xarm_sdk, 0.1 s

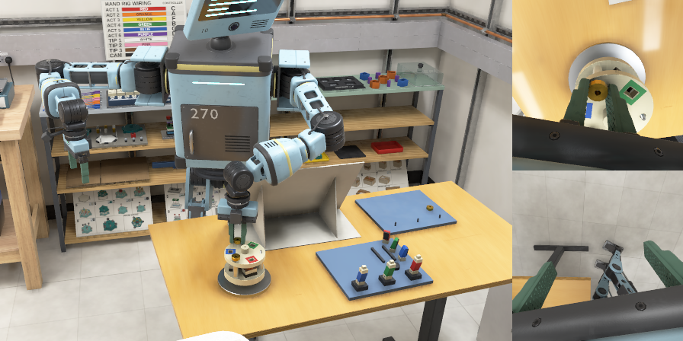R 304 -431 225, 0 -1 -100, -81 -58 1, 110. L 499 92 124, 1 0 -100, 9 100 0, 22. Base. Camera 1931 186 1074, -89 -3 -45, -4 100 2
right.set_servo_cartesian([304.1, -430.9, 225.1, 179.6, -0.7, -54.3])
right.set_gripper_position(850)
left.set_servo_cartesian([498.6, 92.0, 123.5, -179.8, 0.7, 174.7])
left.set_gripper_position(173)
base.move(0.0, 0.0, 0.0)

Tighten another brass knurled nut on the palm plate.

right.set_servo_cartesian([304.2, -431.1, 224.8, 179.6, -0.6, -54.3])
left.set_servo_cartesian([499.2, 91.1, 123.7, -180.5, 0.5, 145.7])
left.set_gripper_position(96)
base.move(0.1, 0.0, 0.0)
